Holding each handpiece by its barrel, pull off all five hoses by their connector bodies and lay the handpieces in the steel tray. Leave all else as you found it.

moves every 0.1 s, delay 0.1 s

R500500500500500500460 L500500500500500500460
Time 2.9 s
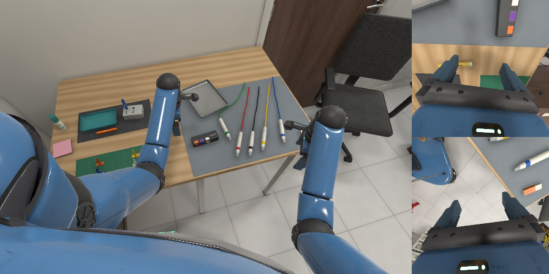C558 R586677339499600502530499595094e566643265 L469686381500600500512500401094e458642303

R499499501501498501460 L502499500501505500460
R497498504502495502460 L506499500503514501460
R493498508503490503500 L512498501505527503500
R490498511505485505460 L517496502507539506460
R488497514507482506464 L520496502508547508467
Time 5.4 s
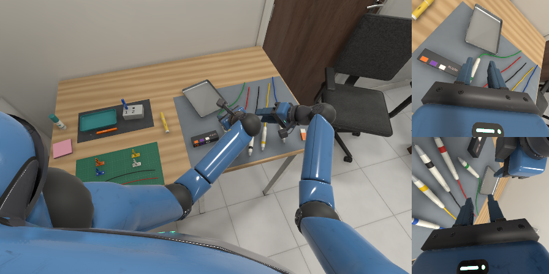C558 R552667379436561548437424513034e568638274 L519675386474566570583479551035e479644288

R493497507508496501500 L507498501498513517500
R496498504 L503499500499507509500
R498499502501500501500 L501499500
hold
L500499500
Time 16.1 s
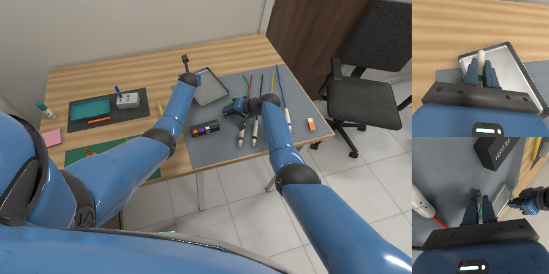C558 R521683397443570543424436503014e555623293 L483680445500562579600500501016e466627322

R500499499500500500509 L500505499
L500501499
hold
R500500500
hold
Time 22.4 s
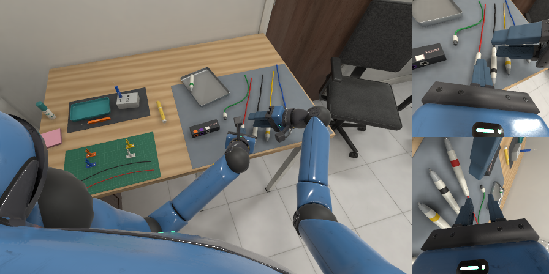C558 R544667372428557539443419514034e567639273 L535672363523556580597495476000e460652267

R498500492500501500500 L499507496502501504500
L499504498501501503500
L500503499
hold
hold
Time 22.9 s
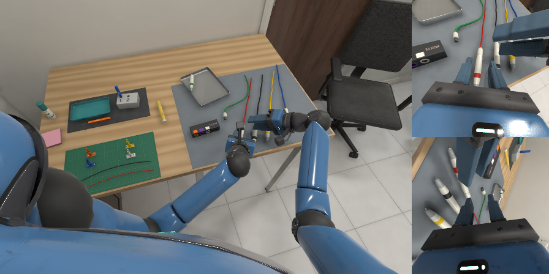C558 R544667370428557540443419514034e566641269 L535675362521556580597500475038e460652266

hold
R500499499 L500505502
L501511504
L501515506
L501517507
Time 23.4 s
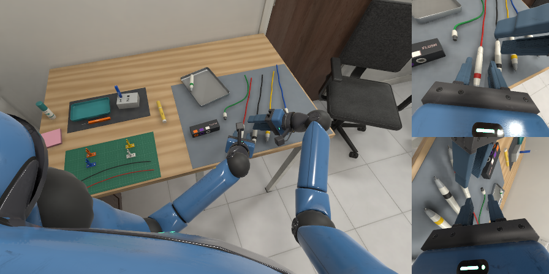C558 R544667370428557540443419514034e566641269 L536679363521556580597500475038e460652267

L501513505
L500508503
L500503501
hold
hold
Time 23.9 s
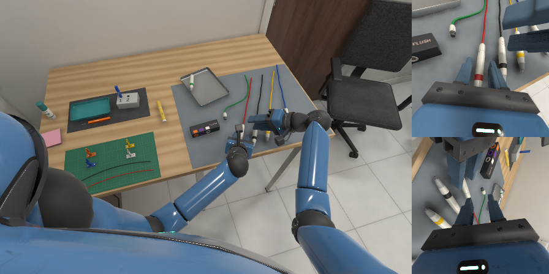C558 R544667370428557540443419514034e566641269 L536684365521556580597500475038e461652268

L500500500500500500462
hold
hold
hold
hold
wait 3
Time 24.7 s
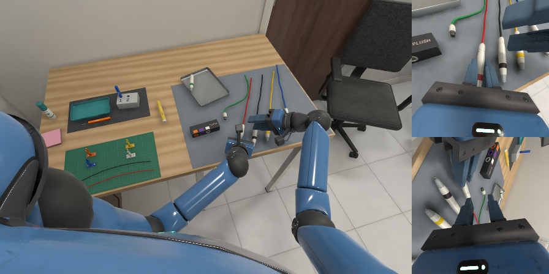C558 R544667370428557540443419514034e566641269 L536684365521556580597500475016e461652268

L500494499
L499486498500500499500
L498478494499500497500
L497473488499500495500
L497476487499500495500
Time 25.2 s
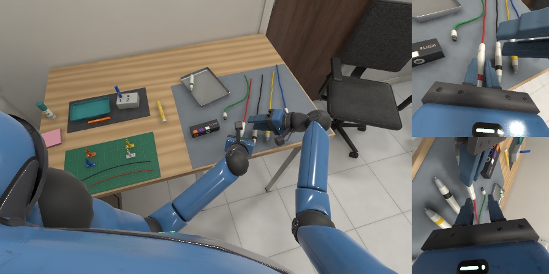C558 R544667370428557539443419514034e566641269 L535677363522556580597497475016e460652267

L498484491499500496500
L499492495500500497500
L500497498
hold
hold
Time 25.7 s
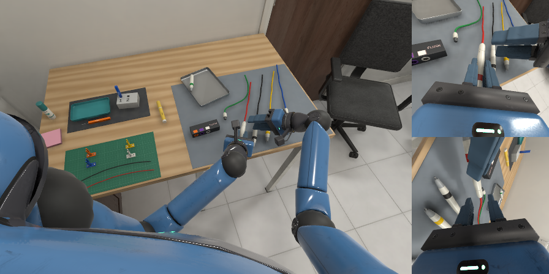C558 R544667370428557539443419514034e566641269 L535671359526555579596491475016e457652264

hold
R492506504
R485512508
R485512509
R488508507
R493504503
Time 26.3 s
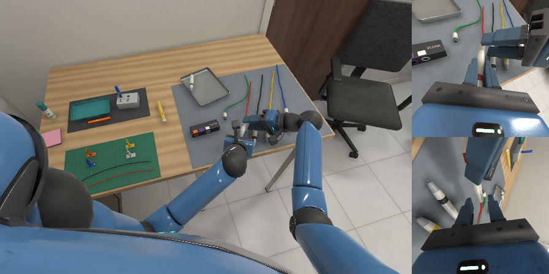C558 R539671372428557539443419514034e565640271 L535671359526555579596491475016e457652265

R498501501501501500500
hold
R500499499500500500466
hold
hold
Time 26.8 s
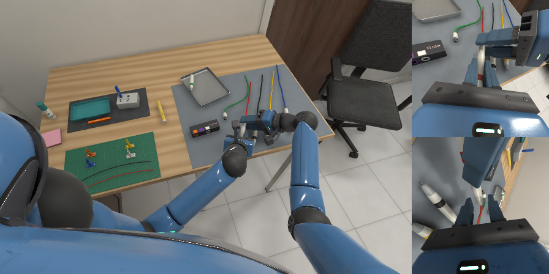C558 R537672373428557540443419514034e564640271 L535671360526555579596491475016e457652265

hold
hold
hold
R500499500 L500500499
R501499503 L499500498
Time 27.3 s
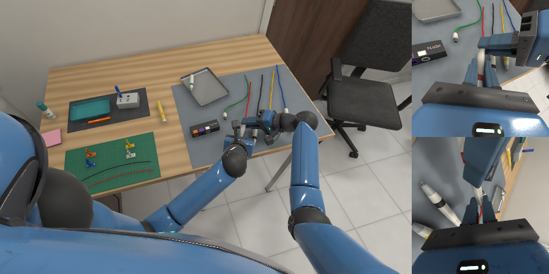C558 R537672373428557540443419514014e564640271 L535671359525555579596491475016e457652265

R502499507 L499500497
R503499511 L499500495499500500500
R505499514 L498500492
R504499513 L498500491
R502500507 L499499496
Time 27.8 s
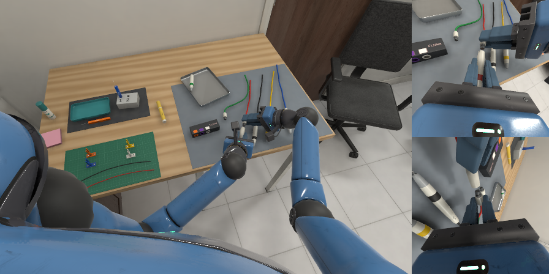C558 R539672377428557540443419514014e565638275 L534671358525556579596491475016e457652264

hold
R500500501
R500500500
hold
R500500500500500499500 L499499501
R501504502499500496500 L495498509
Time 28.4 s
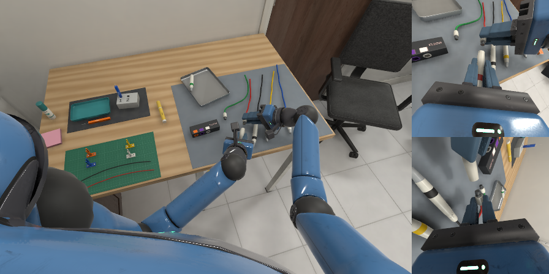C558 R539672379428557540443419514014e565636277 L534671357525556579596491475016e456652263

R501509505498500491500 L490497520500499501500
R502516508496500487500 L484496533500497501500
R503520509496500486500 L479496543500496501500
R502520507497500489500 L476498547500496501500
R501516504498500493500 L476498547501496501500
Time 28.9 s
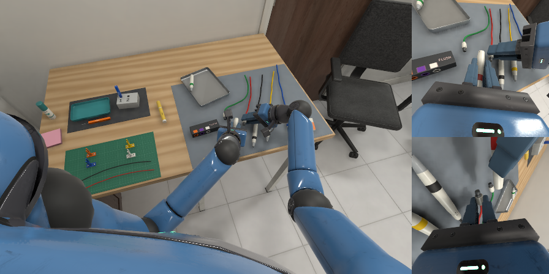C558 R540679382439570537430431518014e564634281 L527669371522556580597492479016e460652268

R500509501 L476499546501496502500
L477500546500495502500
L477500547500495501500
R501499500 L476500547501496501500
L476500546501496502500
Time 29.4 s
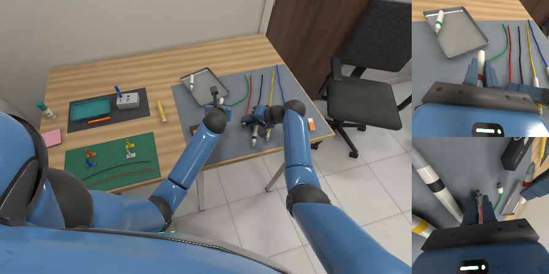C558 R540683383444575536426435519014e563632283 L514670397514556581599495487016e465649282

L477500546500495502500
L477500546500495501500
L477501546500496501500
L477502546500496502500
L477503545501495502500
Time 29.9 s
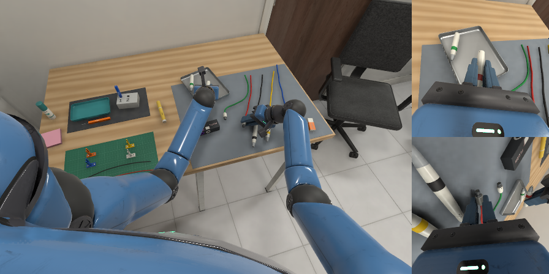C558 R540683383444575535426435519014e563632283 L501670423506556582600497495016e468642300

L480510540501496501500
L484517533500497501500
L491521519
L497522506
L500519500
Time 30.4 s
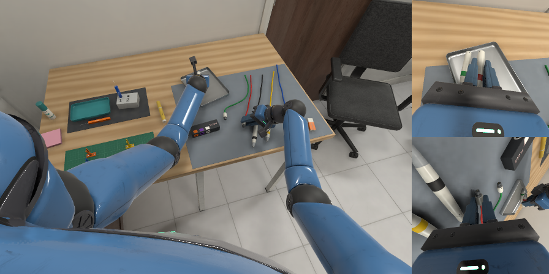C558 R540683383444575535426435519014e563632283 L491677442499556583600500501016e470630318

R500499499500500500510 L501511499500500500510
R500500500500500500509
R499500500 L501501499
hold
hold
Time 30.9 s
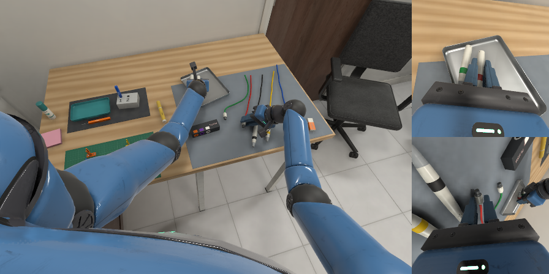C558 R540683383444575535426435519024e563632283 L491683443499556583600500501017e470629320

hold
hold
hold
R503497499 L500488500500500500511
R506493498 L502477498
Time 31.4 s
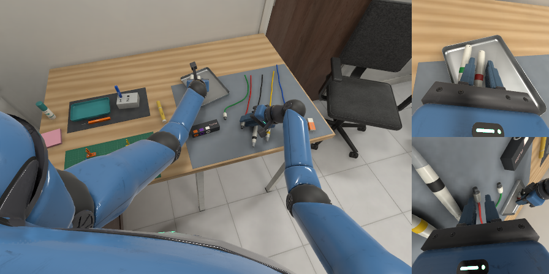C558 R540683383444575535426435519023e563632283 L491683443499556583600500501026e470629320

R508490497 L511472486500501500500
R510487497500500500511 L521473472500502500500
R511487496501500501500 L528481463500504500500
R512487495501500503500 L532491459501504500500
R512489495501499504500 L534498457501504500500
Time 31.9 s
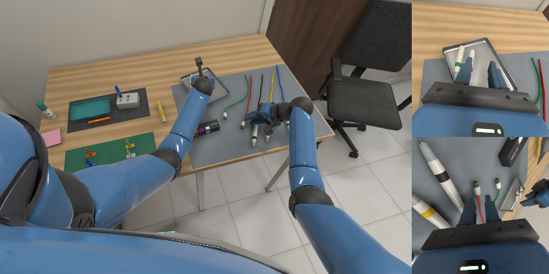C558 R545678382443574536427435519023e565633282 L499670432502556583600500497037e470637309

R512489495501499504500 L534500457500504500500
R512490495501500505500 L534501457500504500500
R512490494501499506500 L534501457500504500500
R512490494501499506500 L534500457500504500500
R511491494502499506500 L534500457500504500500
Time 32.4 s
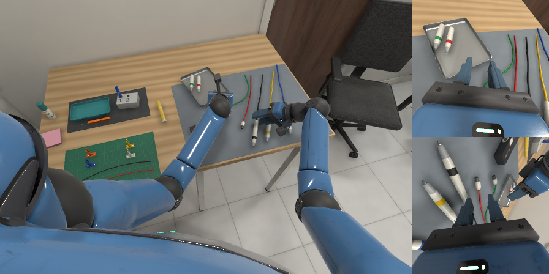C558 R552672379437568537432428517034e569634280 L518670408509556583599500490037e472645292

R510493494502499506500 L533501457500505500500
R510493495501499506500 L533500457500505500500
R508494496501499505500 L534501457500504500500
R507495496501500504500 L533504458500503500500
R505497497501500503500 L532508459500503500500
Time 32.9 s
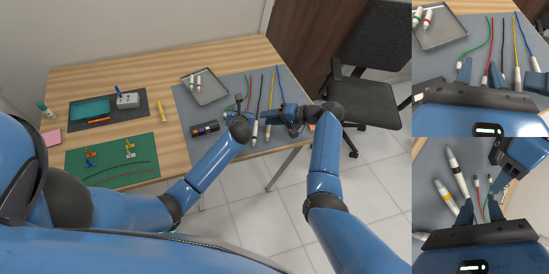C558 R557668376429560537440421513034e573634278 L536670385515556582598500482037e472648280

R503498498 L529511462
R501499499500499501500 L521510473500502500500
L513507484
L507504492
L502502497
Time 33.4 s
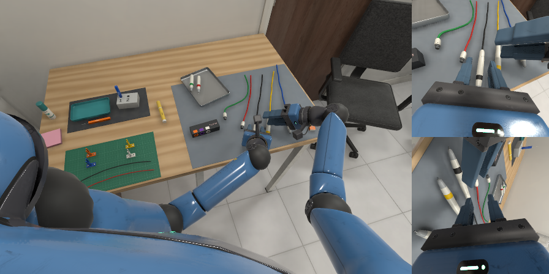C558 R559667375427557537443419512034e574634278 L550675368518555581598500478037e473649275

L500501499499500500500
L500500500
hold
hold
L501505502
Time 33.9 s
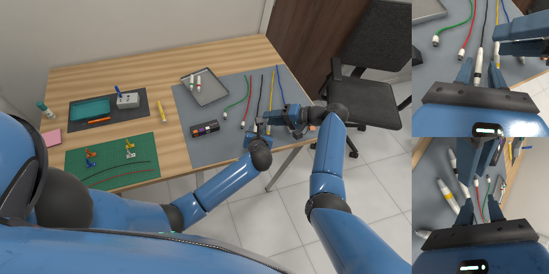C558 R559667375427557537443419512034e574634278 L550675367518556581598500478037e473649275

L501511504
L501515506
L501517507
L501513506
L501508503
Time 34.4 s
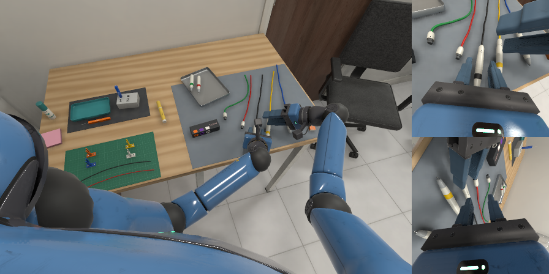C558 R559667375427557537443419512034e574634278 L551682369518556581598500478037e475648276

L500503501
hold
hold
L500500500500500500462
hold
hold
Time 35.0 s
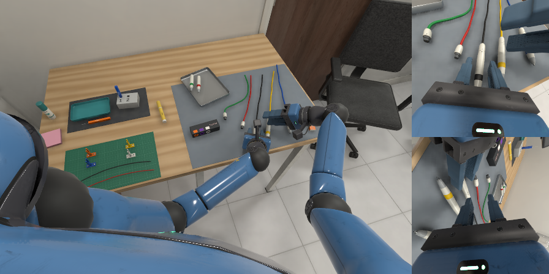C558 R559667375427557537443419512034e574634278 L551684370518556581598500478037e475648277

hold
hold
hold
L500498499
L500490498500500499500
